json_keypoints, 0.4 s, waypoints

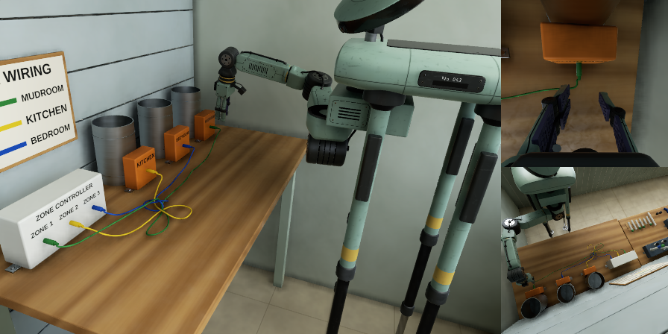R 716 -373 959, 14 -13 -98, -1 -99 13, 48. Base. Camera 115 1022 1432, 29 -86 -43, -94 -34 5
{"arm": {"points": [698.9, -357.6, 1076.6, 716.2, -339.7, 954.5, 715.6, -406.9, 963.3]}, "base": [0.0, 0.0, 0.000]}

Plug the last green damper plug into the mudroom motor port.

{"arm": {"points": [617.0, -325.4, 1092.7, 677.1, -334.9, 980.0, 668.0, -415.8, 1017.7]}}
